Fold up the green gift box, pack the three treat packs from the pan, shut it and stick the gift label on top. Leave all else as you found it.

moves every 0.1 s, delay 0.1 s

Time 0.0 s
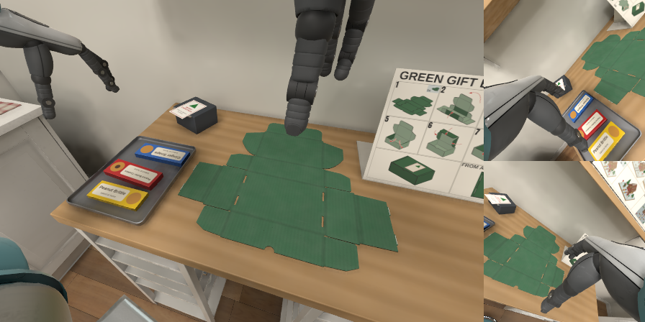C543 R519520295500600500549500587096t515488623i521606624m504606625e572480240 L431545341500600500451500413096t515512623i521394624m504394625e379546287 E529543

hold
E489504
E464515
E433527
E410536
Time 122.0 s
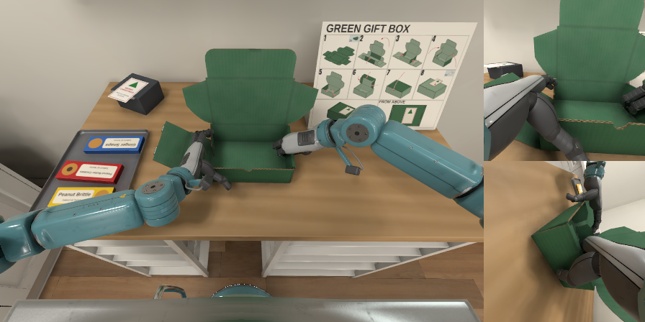C554 R538622344502587549400500503005t516545622i521564624m504565624e613578272 L490617335566565537533520408096t515536606i521370607m504369608e398587269 E500554

R501501498519500499500t499499501i500499500m500497499
R500501498518500500500t500499500i501500500m500498499
R500500498517500500500t500501500 Lt500500499i497502501
R500501498517500499500t500501500m500499500
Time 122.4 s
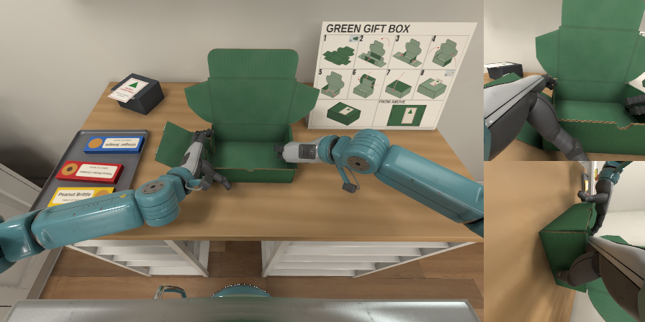C554 R538621344502571570400500504008t515541623i521564624m504564624e616582264 L490617335566565537533520408096t515536606i521370607m504370608e398587270 E500554

R500503497516500499500
R501506497510500499500t500503499i499500500 Lm500501500
R501508497 Lt500501500i498501501
R501508498503499499500
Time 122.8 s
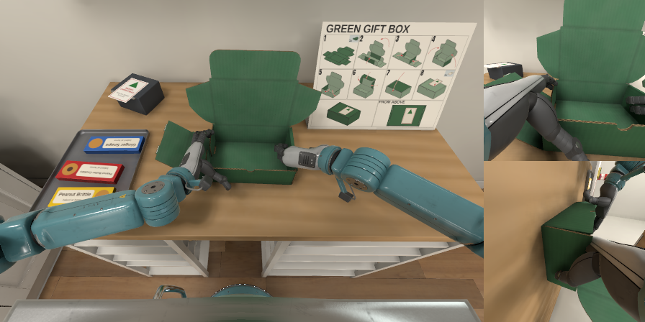C554 R538620345503560580400499504009t516540624i521564624m504563624e615585260 L490617335566565538533520408096t515536606i521371607m504370608e398587270 E500554

Lm501500500
R501508499t499503499 Lt500500501
hold
R501507499t500512496i500495499m500498500 L499494501496501500500t500494505i499506505m500505505
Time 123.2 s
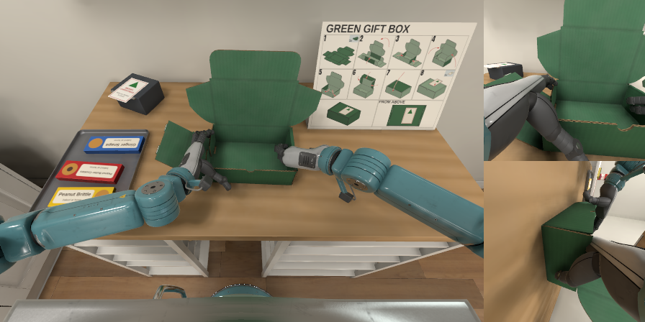C554 R538619345503560580400499504009t516540624i521564624m504563624e615585260 L490617335566565538533520408096t515537606i521371607m504370608e398587270 E500554

R501505499t502524489i500487496m500494498 L497482501491502499500t500488509i500511509m500510509
R501504499t504534481i500480492m500490496 L494475502490507501500t501492507i500512509m500511509
Rm500490496 L492476502493513505500t500504497i500512509m500512509
Rm500489495 L490479503497518507500t500508493i500511508m500512508
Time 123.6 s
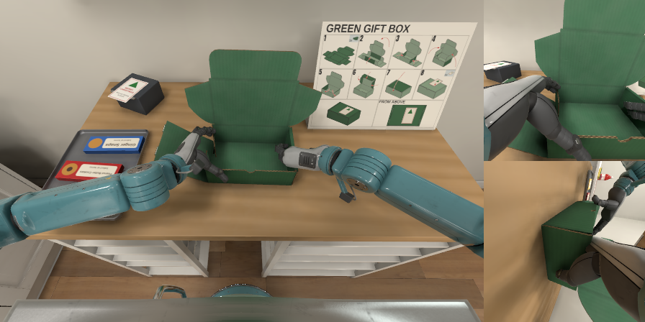C554 R538619344503559581400500504004t516543623i522561624m504562624e616585260 L487609335567571523523510403096t515529613i521383618m504382618e393578274 E500554

Ri498481492 L489482504499521509500i500512507m500512507
L488483505500523510500i500514505m500513504e483456509
R501505500 L488484505501523510500i500514503m500512502e486455509
L487485505502523509500m500511501
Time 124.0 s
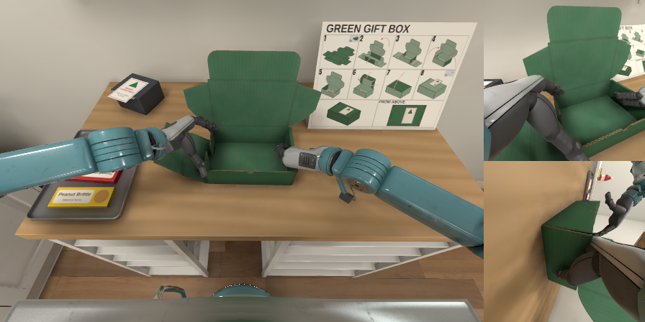C554 R538619344503559581400499504004t516543623i522561624m504562624e616585260 L482602336560580503490511401096t515536607i521401626m504399625e386560278 E500554

L487486504502523509500i500509500m500512500
L485487505504522509500i500510500m500511500
L483489506506522508500i500510500m500511500
L480492506508521507500i500510500m500512500
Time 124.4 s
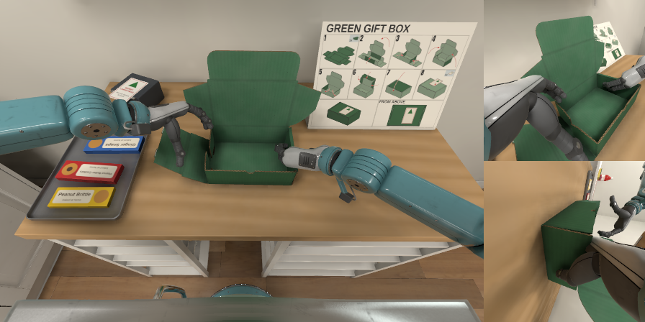C554 R538619344503559581400500504004t516543623i522561624m504562624e616585260 L475597338548587490457514411096t515536606i521413626m504413626e383545280 E500554

L477494507510521506500t500499501i500499500m500500499
L475497506512521505500t500488508i500507499m500503499
L473499507514520503500t500498502i500502500m500503500
L471501507515520503500t500496504i500504499
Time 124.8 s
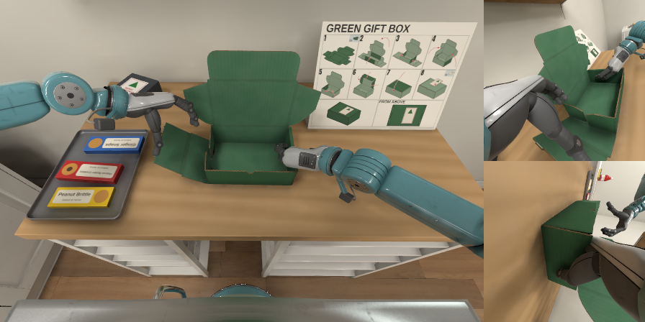C554 R538619344503559581400500504004t516543623i522561624m504562624e616585260 L464595341539592493432524430095t515530611i521420625m504419625e381545276 E500554

L470501507515521503500t501494505i500503500m500504500
L470501507515521502500
L470501508515520502500t500494503
L470502508515520503500t500491504
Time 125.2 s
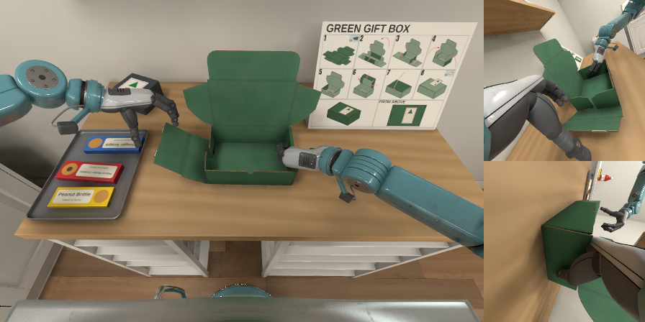C554 R538619344503559581400500504004t516543623i522561624m504562624e616585260 L451595344536593503415534460086t516524617i521423625m504422625e380551273 E500554

L471502508515520503500t500489506
L473503507514519503500t500491505
L475506507513517503500t500493503e505501506
L481510506511514502500t500491502
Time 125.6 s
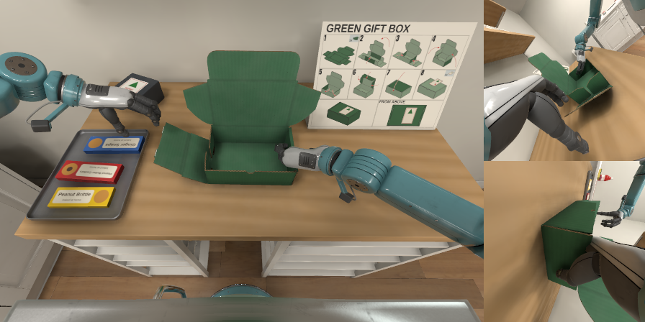C554 R538619344503559581400500504004t516543623i522561624m504562624e616585260 L440596347534593511407536488076t515514622i521423625m504423625e381553275 E500554

L488515504507510502500t500489501
L495522502504505501500t500490501
L501526501502502501500t500488500
L503522501t500487500
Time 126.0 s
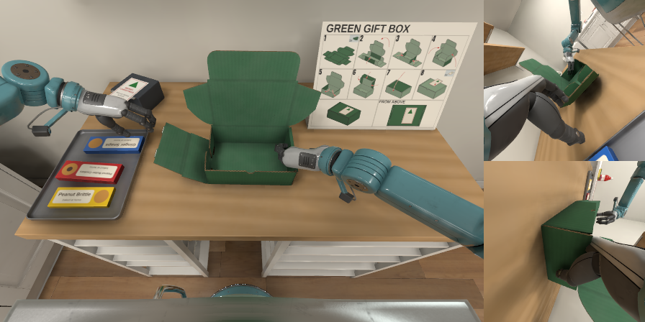C554 R538619344503559581400500504004t516543623i522561624m504562624e616585260 L436605349535592516406535504061t515499624i521423625m504423625e384557277 E500554

L503511501t500487500
L501503500t500493500i500504500m500502500
Lt501481498i500513498m500507499
Lt500496500i500499500m500499500
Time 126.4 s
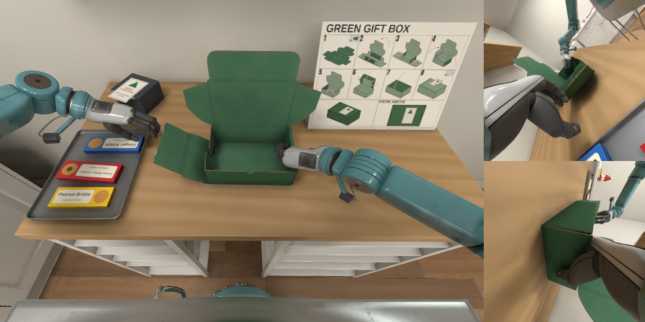C554 R538619344503559581400500504004t516543623i522561624m504562624e616585260 L437608349534592516406534504042t516484624i521428625m504425625e385558278 E500554

hold
Rt504530483m501488495 Lt499505501m500496501
hold
L500499501
hold
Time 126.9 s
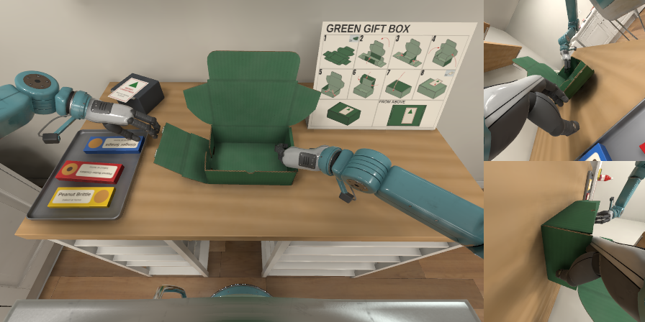C554 R538619344503559581400500504004t516543623i522561624m504562624e616585260 L437608349534592516406534504046t515484625i521423625m504422625e385558278 E500554

hold
hold
L503507493500499500500
L507513488500498500500
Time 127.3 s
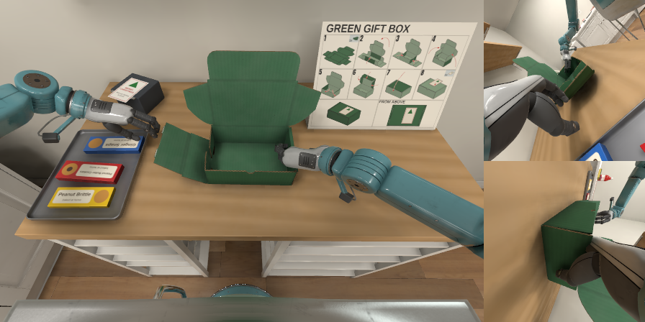C554 R538619344503559581400500504004t516543623i522561624m504562624e616585260 L437608349534592517406534504046t515484625i521423625m504422626e385558278 E500554

L518506490
L530492496
L537478499e502490507
L539470500
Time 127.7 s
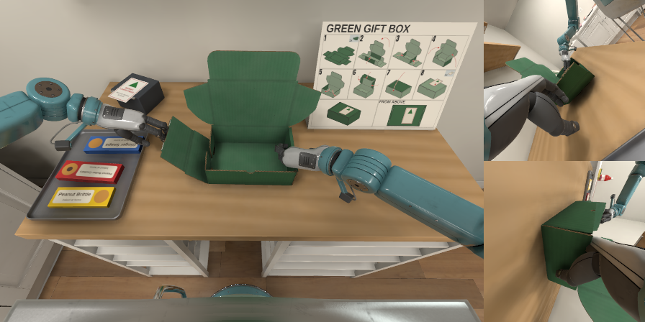C554 R538619344503559581400500504003t516543623i522561624m504562624e616585260 L448607345534593517406534502046t515484625i521423625m504423626e384558276 E500554

L543471500
L547477499
R501505500 L551485499500500502500e515492520
L552492499500500503500e519490524
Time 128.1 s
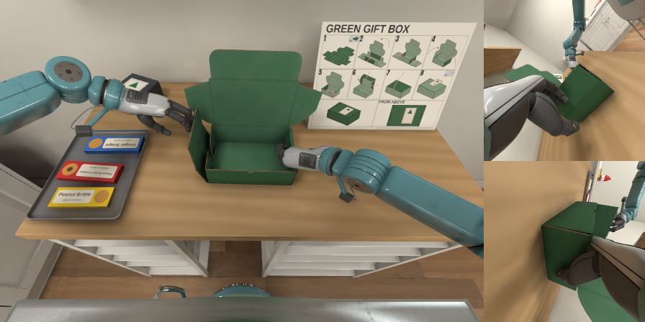C554 R538619344503559581400499503003t517543623i522561624m504562624e616585260 L465597345533593517406533502046t515484625i521423625m504423626e386555281 E500554

L545502499502499504500e518495520
L534511499504499504500m500500499e515499514
L523517498507498504500
L515521498509498505500i501496501
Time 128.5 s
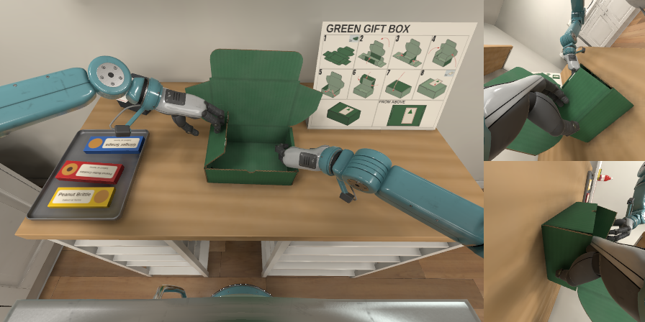C554 R538619344503559581400500504003t517543623i522561624m504561624e616585260 L482600345526594523404527502044t515484625i521427625m504423625e394552290 E500554

L508523498509498505500i501495501m500500501
L503523498509498505500i501495501
L501523498509498505500i500496500
L502523497509498506500i500497500
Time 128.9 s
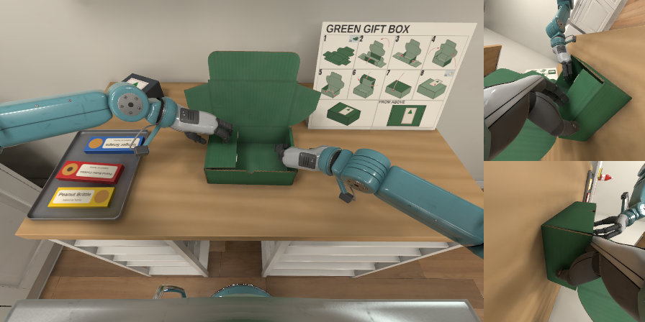C554 R538619344503559581400500504003t517543623i522561624m504562624e615585260 L484608344520592534402520502047t515484625i521422626m504423626e395553290 E500554

L504523498507499508500
L503522499504500510500
L502522500501500511500i500501500
L501521501500500511500i501502500
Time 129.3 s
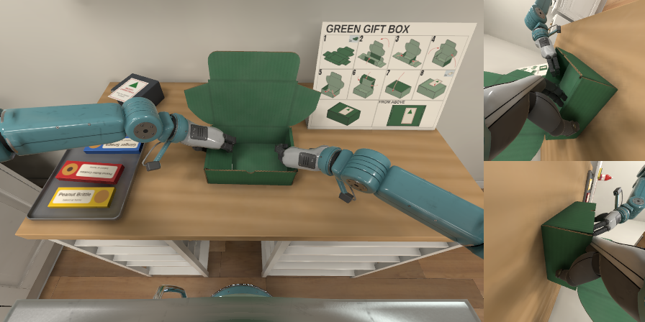C554 R538619344503559581400500504003t517543623i522561624m504562624e615585260 L485618344507590542400507502048t515484625i521420626m504423626e399554292 E500554

L501513501501500507500i501503500
hold
L500501500500500501500i500503500
hold
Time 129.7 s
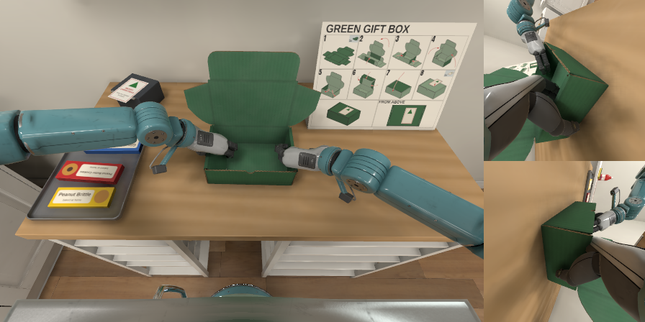C554 R538619344503559581400500504003t517543623i522561624m504562624e615585260 L485622344501590543400500502047t515484625i522421626m504423626e401555294 E500554

hold
Li500502500
L498500501t500495500i500501500m500506500e499496501
L496501501
L495502501t500495500m500506500
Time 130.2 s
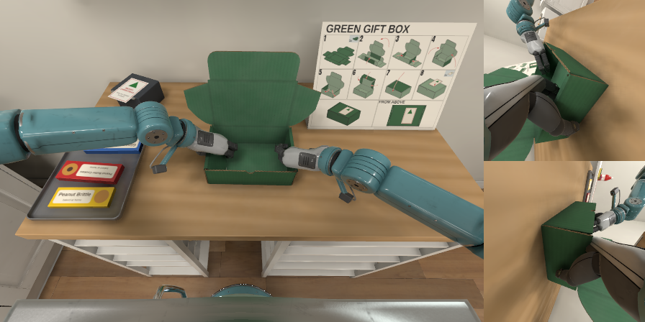C554 R538619344503559581400500504003t517543623i522561624m504562624e615585260 L485621344501591543400500502043t515482625i522422626m504426626e401554294 E500554

L496501502t500495500m500500499
L496500501t500495500m500500499
L496500501t500495500
L496500501t500495500
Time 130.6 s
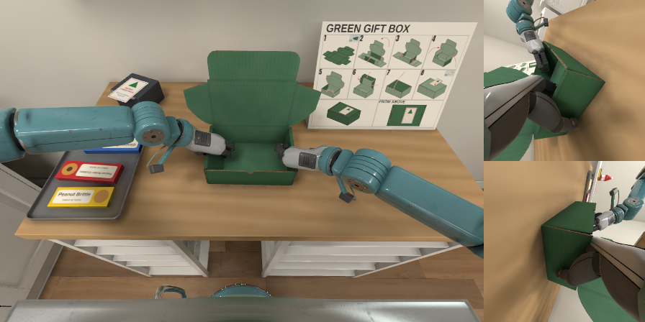C554 R538619344503559581400500504003t517543623i522561624m504562624e615585260 L483622344501590543400500502037t515476625i522422626m504425626e400554293 E500554

L496500501t500495500m500501500
L496500501t500495500
L497500500t500496500
L497500500t500496500
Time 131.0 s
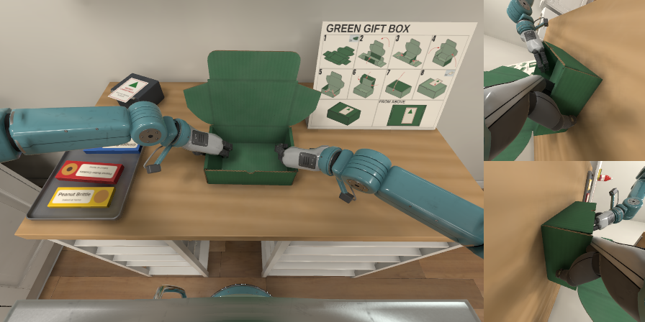C554 R538619344503559581400499503003t517543623i522561624m504562624e616585260 L482622344501590543400500502032t516470625i522422626m504425626e399553293 E500554

L497500501t500496500
L497500501t500496500
Lt499496500
L498501500t499496500
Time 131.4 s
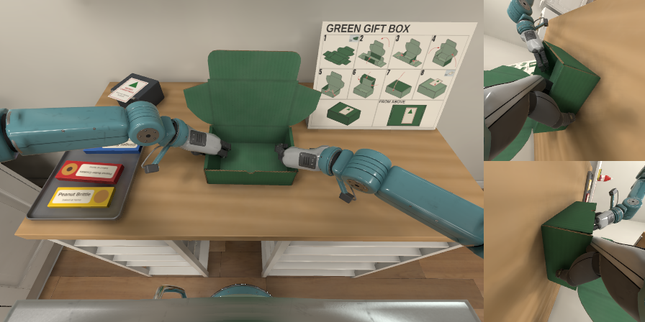C554 R538619344502559581400499503003t517543623i522561624m504562624e616585260 L481622344501591543400500502028t516465625i522421626m504424626e398553292 E500554

Rt503530484i498480492m501488494 Lt500496500
L498500500t501494497i499506499m500504498
Lt502481491i499516497m500510497
Lt504469484i499525494m500515496
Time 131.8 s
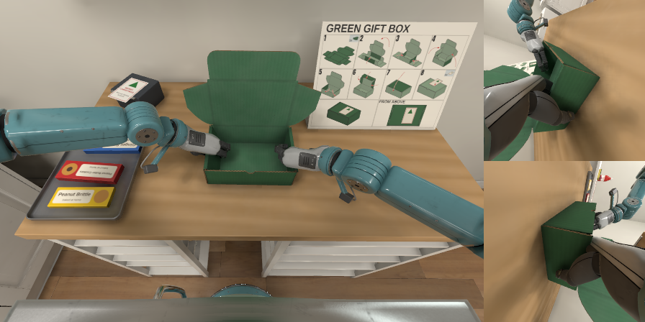C554 R538619344502559581400499503003t516543623i519561624m505562624e616585260 L480622344501590543400500502024t515462624i521422625m504424625e398553292 E500554

Ri501482492 L500501501t504468482i499526493m500515495
Lm501514496
Lt505470484i500519495
hold
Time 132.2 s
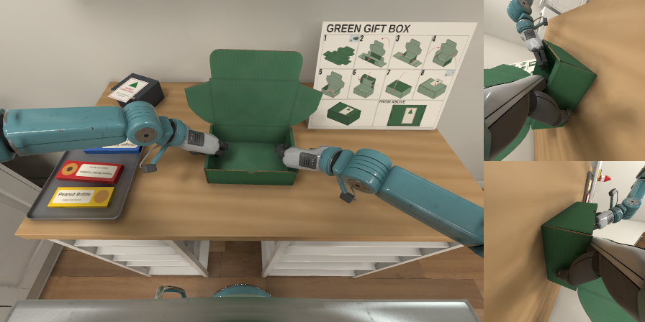C554 R539619344502559581400500503003t516542623i521561624m505561624e616585260 L479622344500590543400500502004t515453620i520435623m504434623e398553292 E500554

Li500513496m500506498
L503499499501500500500t504476487i499512496
L502500498507500499500t502483492i499508498m500504499
L500501497515501499500t501490496i500503500m500502500
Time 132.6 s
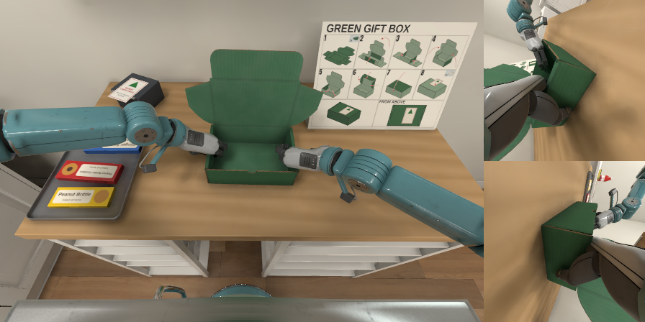C554 R539619344502559581400500503003t516542623i521561624m505561624e616585260 L479622345500590544400499501004t515453621i521435623m504434623e397554291 E500554

L500501496518501499500t501495498i500500501m500501500
L501500497519500499500t501498499i500499500
L502500498519500500500t500499500i500498500m499500500
L501500498518500500500t498499500m500501500
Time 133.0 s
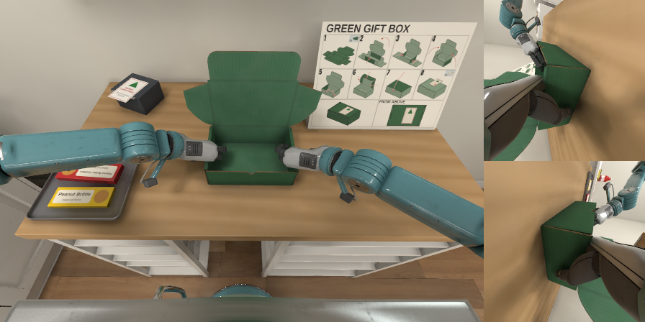C554 R538619344502558581400499503003t516543623i521561624m505561624e616585260 L479622344501576565400500502007t517455622i521433624m504433624e393565283 E500554

L500502497518501500500t499497499i500499500m500499500
L500504497517501500500t499497499
L499507496512501500500t499497499i500499500m500499501
Lm500499501
